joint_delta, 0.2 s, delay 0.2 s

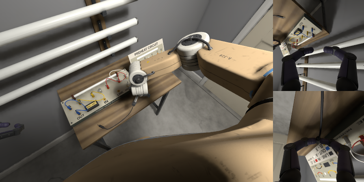R joints 69 9 -111 80 -68 -42 121, 414 -176 808, 38 -20 -90, 70 70 14, 6, tips 0 -13 130, 0 10 130. L joints 14 97 -39 139 -26 -22 5, 343 349 1010, 58 -27 -77, 42 91 0, 25, tips 0 21 130, 0 -20 131. Torso joints 587. Base. Head -21 59. Camera 79 -21 1441, 48 -18 -86, -35 -94 0

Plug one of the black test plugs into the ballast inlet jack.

R485602652564578638587494t500515489i500478484 L500500500500500500500501t500500500i500500500 B500500500
